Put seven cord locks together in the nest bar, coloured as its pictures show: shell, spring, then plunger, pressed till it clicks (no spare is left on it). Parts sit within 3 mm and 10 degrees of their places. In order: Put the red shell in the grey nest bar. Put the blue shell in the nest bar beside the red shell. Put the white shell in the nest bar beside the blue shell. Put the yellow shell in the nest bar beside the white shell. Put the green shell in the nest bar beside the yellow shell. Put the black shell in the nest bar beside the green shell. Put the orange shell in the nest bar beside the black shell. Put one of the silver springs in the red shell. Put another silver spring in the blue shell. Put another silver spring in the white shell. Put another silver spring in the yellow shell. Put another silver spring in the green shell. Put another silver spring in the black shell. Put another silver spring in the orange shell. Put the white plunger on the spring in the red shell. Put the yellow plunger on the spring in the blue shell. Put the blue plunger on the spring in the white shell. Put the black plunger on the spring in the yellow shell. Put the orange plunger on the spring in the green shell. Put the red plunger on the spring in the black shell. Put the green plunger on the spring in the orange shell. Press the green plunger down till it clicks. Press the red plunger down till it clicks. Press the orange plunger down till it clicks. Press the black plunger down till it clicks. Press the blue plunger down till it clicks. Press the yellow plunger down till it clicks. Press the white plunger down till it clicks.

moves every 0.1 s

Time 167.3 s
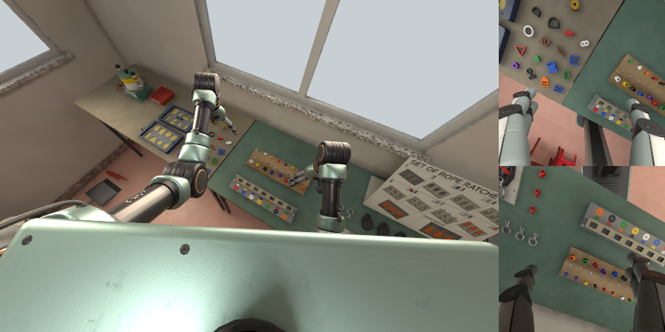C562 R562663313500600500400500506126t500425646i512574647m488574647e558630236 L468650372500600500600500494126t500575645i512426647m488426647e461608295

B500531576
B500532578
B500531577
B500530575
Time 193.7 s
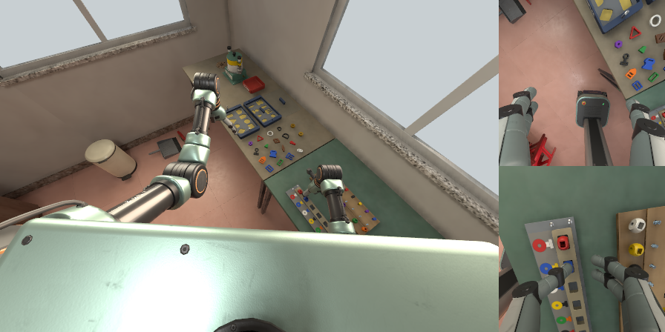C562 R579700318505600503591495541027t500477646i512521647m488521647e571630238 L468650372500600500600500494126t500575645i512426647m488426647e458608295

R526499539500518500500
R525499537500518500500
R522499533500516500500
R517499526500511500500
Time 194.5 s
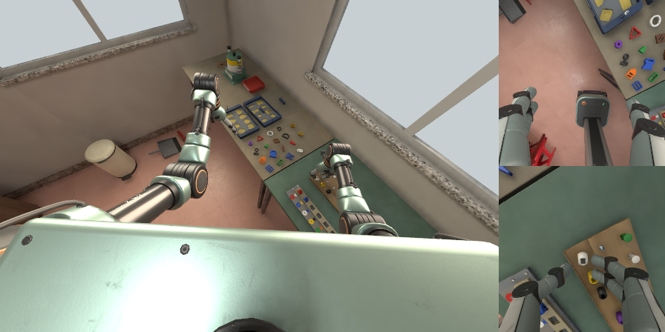C562 R594701339505600500599495512027t500477646i512521647m488521647e578623262 L468650372500600500600500494126t500575645i512426647m488426647e458608294

hold
hold
hold
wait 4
R500503499
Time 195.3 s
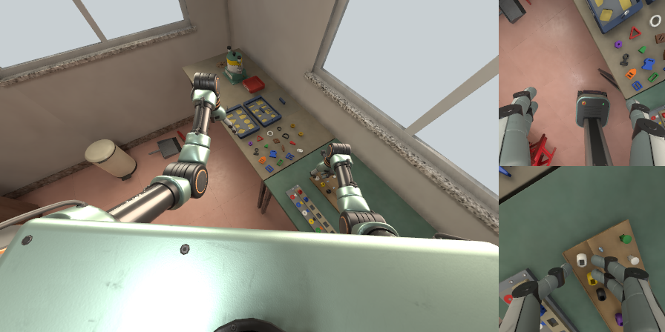C562 R594701339505600501599495512027t500477646i512521647m488521647e578623262 L468650372500600500600500494126t500575645i512426647m488426647e458608295

R501508499
R500511499
R500511499501499500500
R500508500
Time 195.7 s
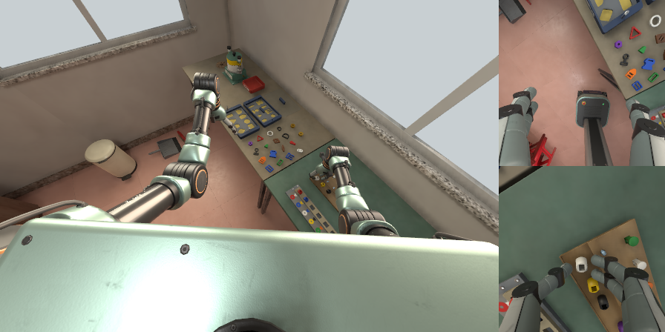C562 R594706339505600501599495513027t500477646i512521647m488521647e578623264 L468650372500600500600500494126t500575645i512426647m488426647e458608294

R500504499
R499501499500500499500
hold
hold
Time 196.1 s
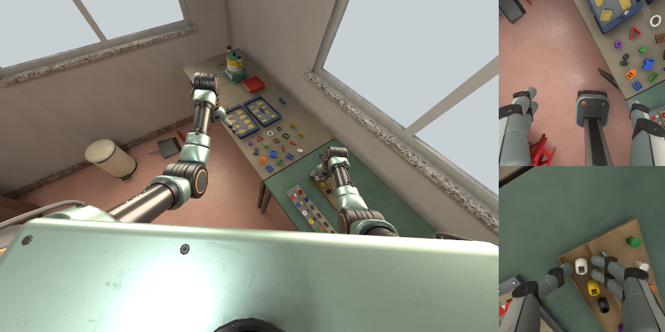C562 R594707339506600501599494513027t500477646i512521647m488521647e577623264 L468650372500600500600500494126t500575645i512426647m488426647e458608295

hold
Rt500505500i500494500m500495500
hold
Rt500505500i500494500m500495500
Rt500505500i500495500m500495500
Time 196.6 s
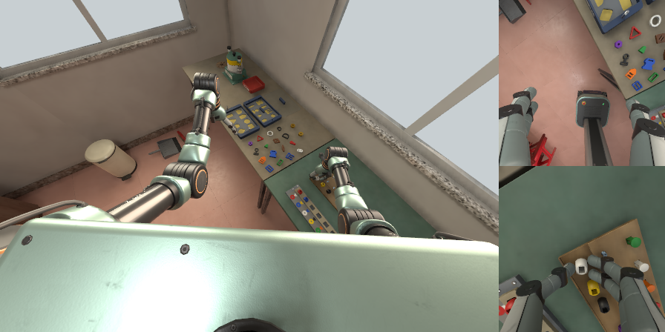C562 R594707339506600501599494513018t500482646i512516647m488517647e577623264 L468650372500600500600500494126t500575645i512426647m488426647e458608294

Rt500502499i500498499m500499499
Rt500505498i500495498m500496499
Rt500506498i500495498m500496499
Rm500496499
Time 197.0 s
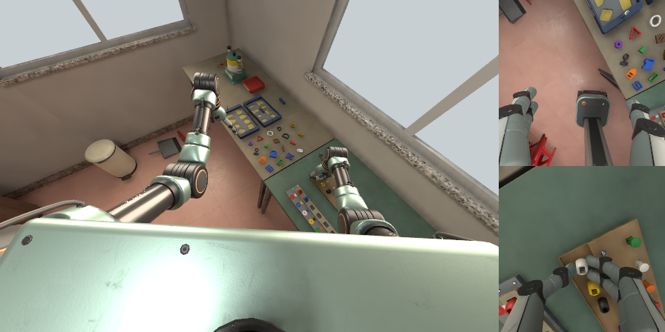C562 R594707339506600501599494513012t500485645i512514646m488514646e577623264 L468650372500600500600500494126t500575645i512426647m488426647e458608294

R500495499
R500487499i500495499m500496499
R498482494500498500500
R494480484500495500500
